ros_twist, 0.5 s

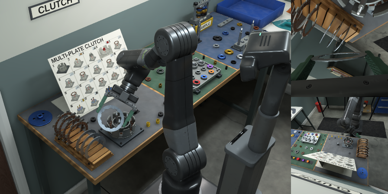R 401 35 1021, -4 73 -68, -78 -45 -44, 107. Base. Camera -395 713 1945, 53 -58 -62, -73 -69 2

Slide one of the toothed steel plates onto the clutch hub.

twist: {linear: {x: 0.056, y: -0.132, z: -0.038}, angular: {x: 0.60, y: 0.93, z: -0.60}}
gripper: {position: 0.080}
cmd_vel: {linear: {x: 0.000, y: 0.000}, angular: {z: 0.000}}
